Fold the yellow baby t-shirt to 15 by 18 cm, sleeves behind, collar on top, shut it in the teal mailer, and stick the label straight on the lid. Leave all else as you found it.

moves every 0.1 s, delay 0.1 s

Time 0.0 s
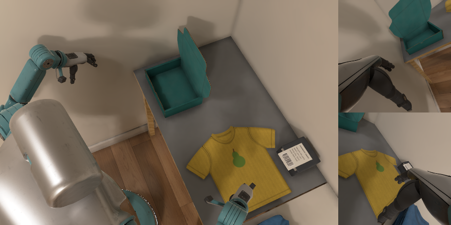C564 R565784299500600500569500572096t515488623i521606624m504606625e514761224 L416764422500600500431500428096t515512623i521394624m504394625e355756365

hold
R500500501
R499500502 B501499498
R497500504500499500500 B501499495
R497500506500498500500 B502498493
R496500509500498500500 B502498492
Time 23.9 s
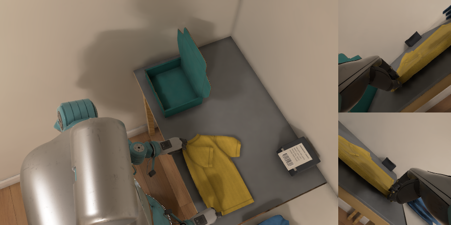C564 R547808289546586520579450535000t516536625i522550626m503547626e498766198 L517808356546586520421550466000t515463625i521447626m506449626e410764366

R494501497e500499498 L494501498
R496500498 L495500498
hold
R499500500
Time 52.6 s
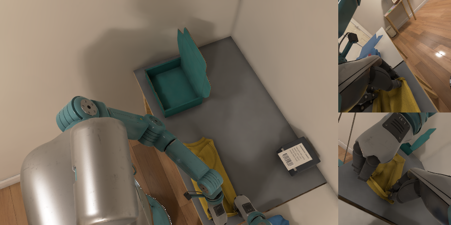C564 R571809294498600505473495596000t514538625i521549625m506550626e544743212 L547809286498600503452496588000t515462625i520449626m504452625e486756355

R504489496497500499500 L503489497498500499500
R504488496 L504488495498500499500
R504487495499500500500 L505487494
R505486494499500500500 L505487493e508493499
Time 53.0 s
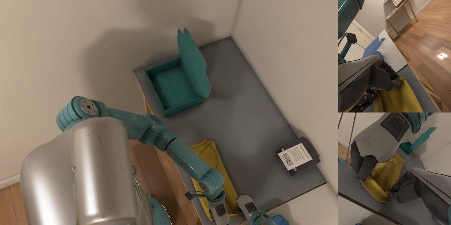C564 R572804293500600501473499596000t514538625i521549625m506550626e546740211 L548804284499600500452499588000t515462625i520449626m504452625e487755355

R506486494 L505487493e511489501
R506486493 L506486493e514486502
R506486493 L506486493e515484502
R506486493 L506486493e514484502
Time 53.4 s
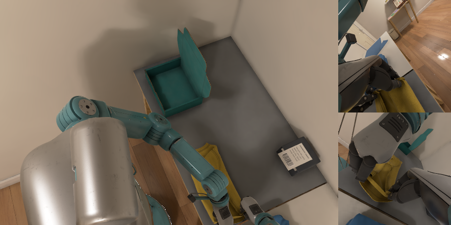C564 R574798290500600500473500596000t514538625i521549625m506550626e547737208 L550798281500600500452500588000t515462625i520449626m504452625e492751355

R506485493 L506485493e514483502
R505484494 L505484493499500500500e514482502
R504483494 L504483493e513481502
R504483494 L504483494e513481502
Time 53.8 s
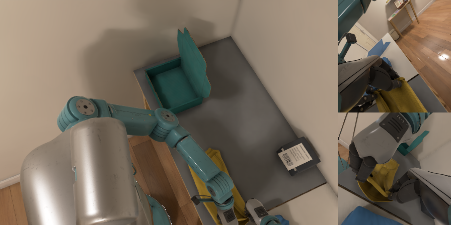C564 R577791287500600500473500596000t514538625i521549625m506550626e548734206 L553792278500600500452500588000t515462625i520449626m504452625e498743355

R504484495 L504483494e512481501
R503485496 L503484496e510483502
R502486497 L501485498e507486503
R499487501499500500500 L499488501499500499500e504490507
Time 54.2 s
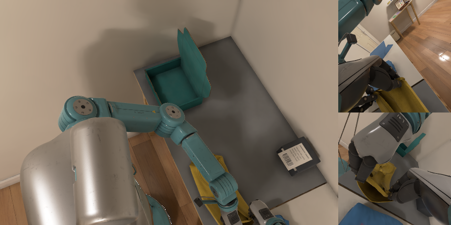C564 R578784285500600500473500596000t514538625i521549625m506550626e549731204 L554784275500600500452500588000t515462625i520449626m504452625e503735356

R498488505498500500500 L499489504e502491510
R497491508498500500500 L497490507498500499500e501492513
R497492509498500499500 L496491509e500492515
R495493510498500499500 L495493510498500500500e498495515
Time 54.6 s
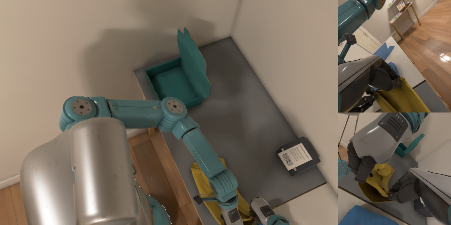C564 R578779286500600498473502596000t514538625i521549625m506550626e550729204 L554779277501600498452502588000t515462625i520448626m504452625e504731360

R495493510 L496493511
R496494510499500500500 L496494510499500499500
R496496509499500500500 L496496509499500499500
R497498506 L497498506
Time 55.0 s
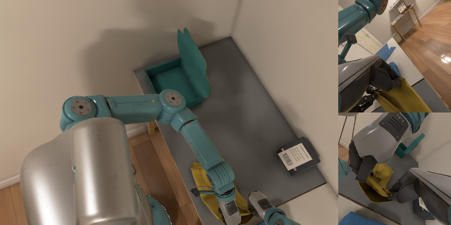C564 R576776290501600496473504596000t514538625i521549625m506550626e552728207 L552776281502600496452505588000t515462625i520448626m504452625e503730366

hold
hold
hold
hold
R498500503499500500500 L498500504
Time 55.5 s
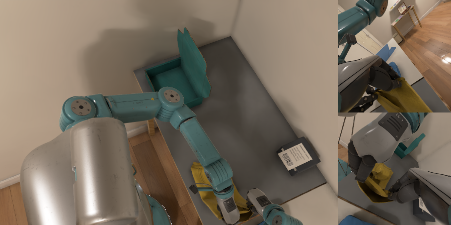C564 R575776292501600495473505596000t514538625i521549625m506550626e552728209 L551776283503600495452505588000t515462625i520448626m504452625e502730368

R496500507 L496500507499501499500
R495500510498501499500 L495501510498501499500
R495500511498501499500 L494501511498501499500
R494500512498501499500 L494500513498501499500
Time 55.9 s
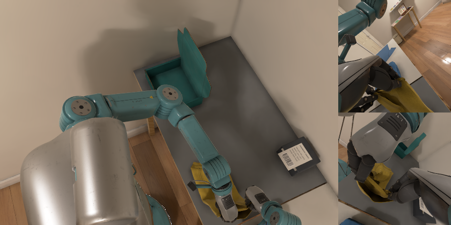C564 R574776294502600494474507596000t514538625i521549625m506550626e553729211 L550776285503600494453507588000t515462625i520448626m504452625e500731371

R493501514498501499500 L494500514498501499500
R493501515497501499500 L493501515498501499500
R493501515497501499500 L492501515498501499500
R493501516497501500500 L493501516497501499500
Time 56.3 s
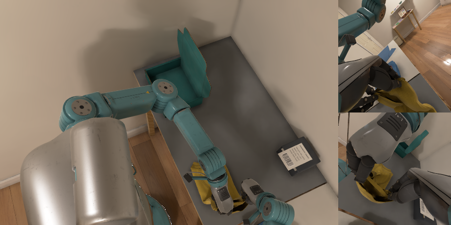C564 R571776300503599490475510596000t514538625i521549625m506550626e554729216 L547776291505599491454510588000t515462625i520448626m504452625e496732378

R493501517497501500500 L493501517497501499500
R493502518497501499500 L492502519497501499500
R493503519497501499500e503497519 L492503519497501499500
R493504519497501499500 L492504520497502499500
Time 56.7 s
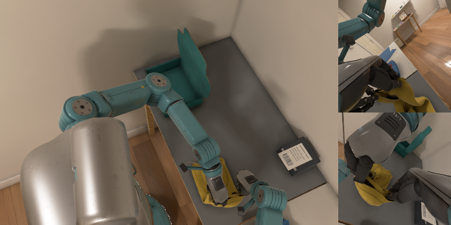C564 R568777307503599485477515596000t514538625i521549625m506550626e555729224 L544776298507599487456515588000t515462625i520448626m504452625e490733385

R493505520496501499500 L493505520496502498500
R494507520496501498500 L493507520496501498500
R494508520496500498500 L493508520496501498500
R494509519496500499500 L493509520496501499500
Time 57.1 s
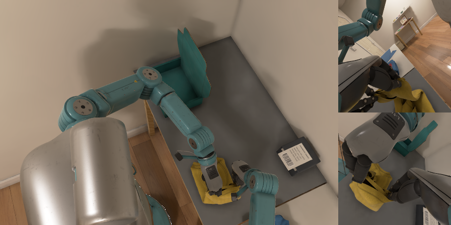C564 R565779315505598480478521595000t514538625i521549625m506550626e556729233 L541779307509598481458521588000t515462625i520448626m504452625e482734392

R494510518496501499500 L493510519497501499500
R494511518496501499500 L494511518497501498500
R494512517496501499500 L494513517496501498500
R494513516497501499500 L494514518496501498500
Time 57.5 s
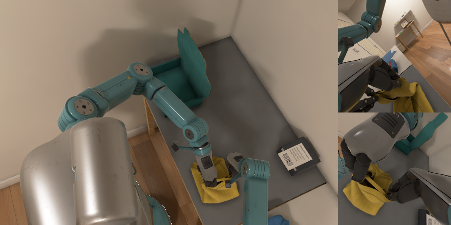C564 R563783323506596473479527594000t514538625i521549625m506550626e554729244 L538783314511596476460527588000t515462625i520448626m504452625e474736397

R495514516497500499500 L495515517496501498500
R495514515496500499500 L495515515497501499500
R496514514496501499500 L495515514497500499500
R496514513497501499500 L496514514497500499500e487505502
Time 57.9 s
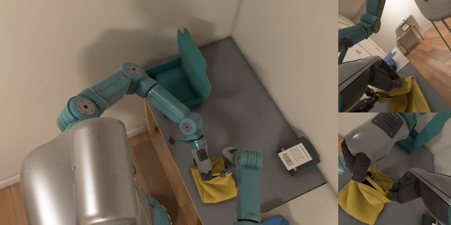C564 R561789330506594468480533592000t514538625i521549625m506550626e551730254 L536789321513595470462533587000t515462625i520448626m504452625e467739399

R496514512497500499500 L496515513497500498500e488506501
R496514511497500499500 L496515511497500498500
R497514511497500499500 L497515511497500499500
R497513510498500499500e492497518 L497513510497500499500
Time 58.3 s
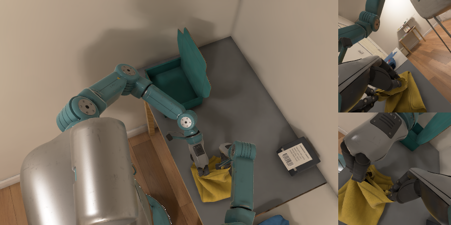C564 R559795335507593463482538591000t514538625i521549625m506550626e547731263 L534795327515593466463538585000t515462625i520448626m504452625e461742399

R497513508498500499500e493494516 L497512508498500499500
R498511507498500499500e493497514 L497512507499500499500
R498510506e492501513 L498512506499500499500
R498510505 L499510506
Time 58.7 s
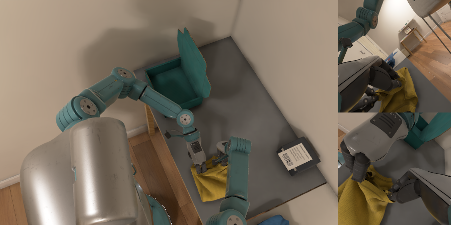C564 R558801338508591460482541589000t514538625i521549625m506550626e543730270 L533801330517591463463541584000t515462625i520448626m504452625e458745398

R499508504499500500500 L499508505499500500500
R500505503 L499505502
hold
R500500500
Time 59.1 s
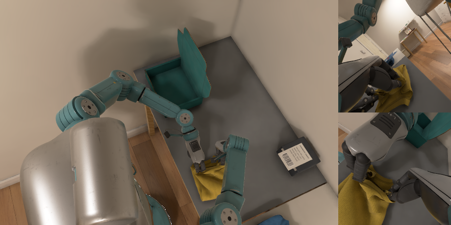C564 R557804340508591458482542589000t514538625i521549625m506550626e540731274 L532804332517591461464542583000t515462625i520448626m504452625e456747397

hold
hold
hold
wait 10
L498500500
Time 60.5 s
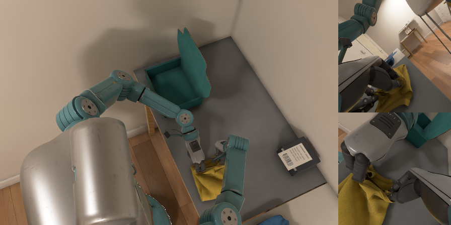C564 R558804340508591459482542589000t514538625i521549625m506550626e540731274 L533804332517591461464542583000t515462625i520448626m504452625e456747397

L497501499
L496501499
R501501500 L495500499
L495500499
